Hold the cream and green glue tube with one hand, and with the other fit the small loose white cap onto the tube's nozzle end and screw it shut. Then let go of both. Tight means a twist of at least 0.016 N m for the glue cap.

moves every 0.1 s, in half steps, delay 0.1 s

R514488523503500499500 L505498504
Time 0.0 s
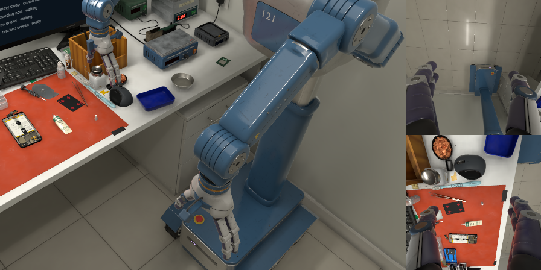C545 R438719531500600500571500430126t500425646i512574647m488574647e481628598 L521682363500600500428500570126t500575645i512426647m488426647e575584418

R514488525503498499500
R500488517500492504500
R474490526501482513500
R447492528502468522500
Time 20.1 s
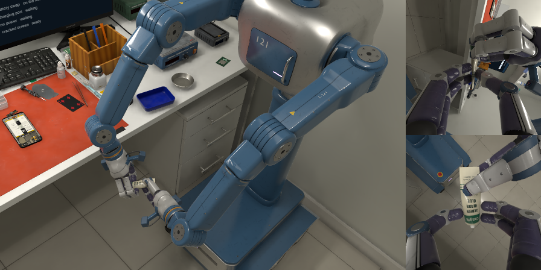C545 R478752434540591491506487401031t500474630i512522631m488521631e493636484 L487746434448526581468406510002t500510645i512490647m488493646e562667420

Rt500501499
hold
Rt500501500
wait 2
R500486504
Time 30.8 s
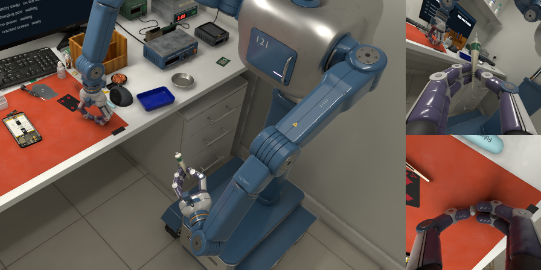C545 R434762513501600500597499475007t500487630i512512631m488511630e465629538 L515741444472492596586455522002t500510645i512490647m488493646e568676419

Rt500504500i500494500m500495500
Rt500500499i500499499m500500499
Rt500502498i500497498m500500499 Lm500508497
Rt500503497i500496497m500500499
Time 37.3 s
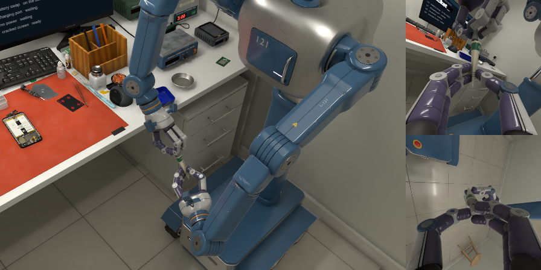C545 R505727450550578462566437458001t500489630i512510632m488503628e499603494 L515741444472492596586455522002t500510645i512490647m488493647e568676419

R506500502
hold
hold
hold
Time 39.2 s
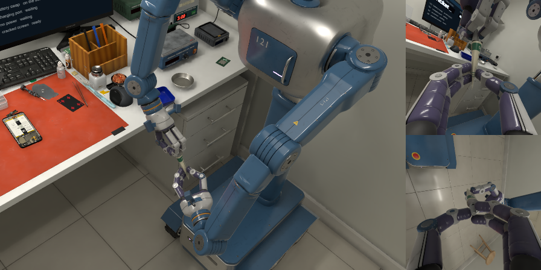C545 R506727450548579461550439438001t500489630i512510632m488503628e500603493 L515741444468494595586457526002t500510645i512490647m488492647e567674418

R507502505551590465500 L507494505489482506500
R507502505551592465500 L504494506489482506500
R507500505550590467500 L503494503491482507500
R508502507553592465500 L505494504491482507500
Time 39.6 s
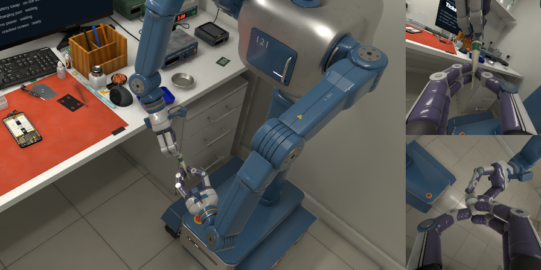C545 R506728451543582462484465408001t500489629i512510632m488503628e502602492 L515741445456500590584464541002t500510645i512490647m488492647e566666415

R509500506553592465500 L505496504489482506500
R509500504550590467500 L503496503488484508500
R511500505551592465500 L502496505491484507500
R511500505551592465500t500503500 L504496506491482507500
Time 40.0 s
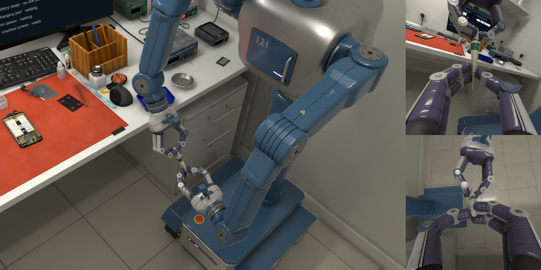C545 R506728452540585467423512437000t500490628i512508630m488503628e507600490 L515741444445504583579472554002t500510645i512490647m488493647e566660413

R510498502550590467500 L505496504489482506500
R510498502551592465500 L505496504489482506500
R511498500551590465500 L504496506491484507500
R509498499551590465500 L502496505491484507500
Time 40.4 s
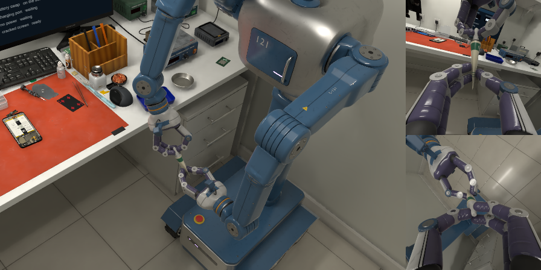C545 R507728452542587473412546509000t500490629i512508630m488503628e510600489 L515741444433507574572480567002t500510645i512490647m488493647e566656412

R507498499551590465500 L502496505490482509500
R509498499551590465500 L504496506491482507500
R507498499551590465500 L504496506491484507500t500486493i500514494
R507498499553592465500 L504496506489484506500
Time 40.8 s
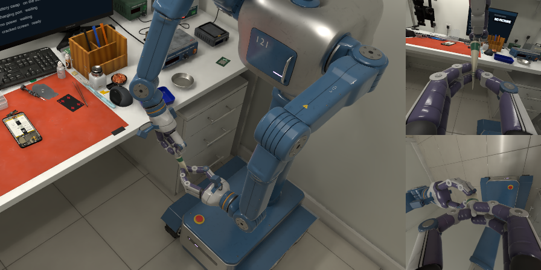C545 R508727452547585476454547576000t500490629i512508630m488503628e508601488 L515741445424508564563489577002t500510645i512490647m488493647e566654412

R505500498553592465500 L502498505489482506500
R505500498551590465500 L502498505490482509500
R505500498552594463500 L504498506490482509500
R503500497550590467500 L504498506491484507500
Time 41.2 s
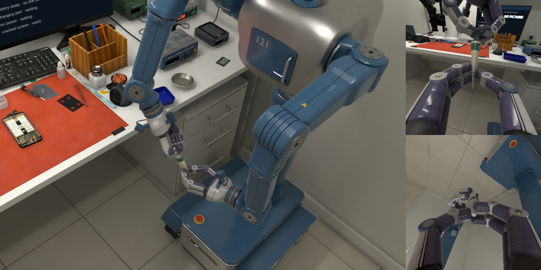C545 R508727451553581475526513596000t500490629i512508630m488503628e505603489 L516741445416509553553499585002t500510645i512490647m488493647e565654413

R503500499542576472500 L504496506491486505500
R504500500533560477500 L502496505494488504500
R504500500519534486500 L501498503497494503500
hold
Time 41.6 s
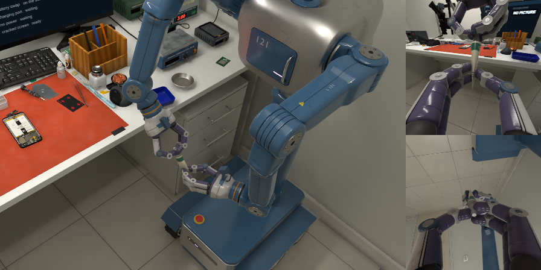C545 R507727450554579471568478570000t500490629i512508630m488503628e502604491 L516741445410509544544505590002t500510645i512490647m488493647e563655415

hold
hold
R506500502503506497500t500505497i500492496m500498499
R504500502507514494500t500507496i500491495m500497498
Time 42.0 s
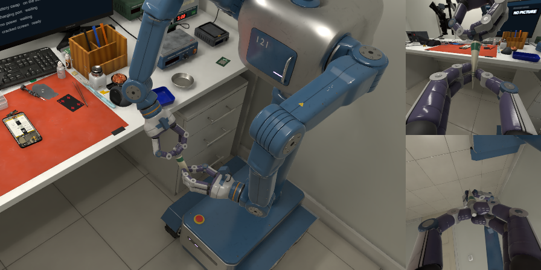C545 R507727450554579471570476567000t500490629i512508630m488503628e502604491 L516741445410509544544505590002t500510645i512490647m488493647e563655415

R504500502509518493500
R504500502509518493500i500490495
R504500500509518493500
R504500500509518493500
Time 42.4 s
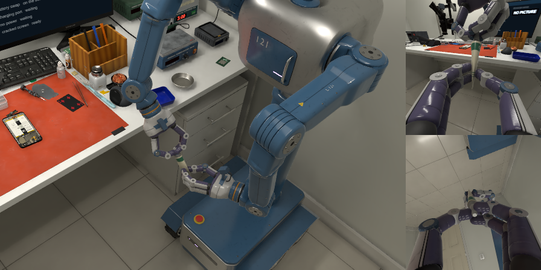C545 R507727450555578470577468555000t500491628i512508630m488501627e501605491 L516741445410509544544505590002t500510645i512490647m488493647e563655415

R506498502509518493500
R506500502509518493500
R504500502509516493500
R504500502509518493500t500505498i500491495m500499500
